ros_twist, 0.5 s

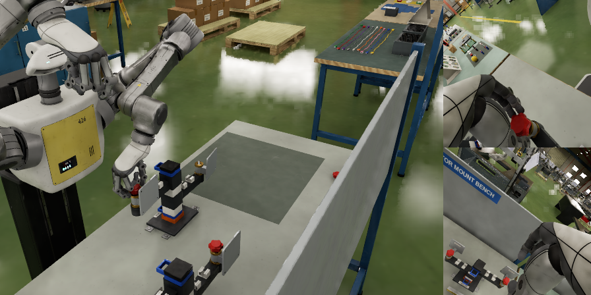R 563 -278 624, 0 -1 -100, 100 0 0, 22, tips 15 24 122, 17 78 123, 7 47 80, -11 43 71. L 441 -71 239, 5 17 -98, 25 95 18, 38, tips 14 -22 134, 26 -75 135, 7 -78 135, -11 -44 71. Base. Camera 1159 -796 940, -44 75 -50, 86 51 1

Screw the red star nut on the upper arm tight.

right_twist: {linear: {x: 0.001, y: 0.000, z: 0.000}, angular: {x: 0.00, y: 0.00, z: 0.00}}
right_gripper: {position: 0.022}
right_thumb: {thumb_x: 0.000, thumb_y: 0.000, thumb_z: 0.000}
right_index: {index_x: 0.000, index_y: 0.000, index_z: 0.000}
right_middle: {middle_x: 0.000, middle_y: 0.000, middle_z: 0.000}
right_ring: {ring_x: 0.000, ring_y: 0.000, ring_z: 0.000}
left_twist: {linear: {x: -0.002, y: 0.001, z: -0.001}, angular: {x: 0.00, y: 0.01, z: -2.05}}
left_gripper: {position: 0.018}
left_thumb: {thumb_x: 0.006, thumb_y: -0.061, thumb_z: -0.016}
left_index: {index_x: -0.003, index_y: 0.029, index_z: -0.008}
left_middle: {middle_x: -0.001, middle_y: 0.034, middle_z: -0.008}
left_ring: {ring_x: 0.000, ring_y: 0.000, ring_z: -0.011}
cmd_vel: {linear: {x: 0.000, y: 0.000}, angular: {z: 0.000}}
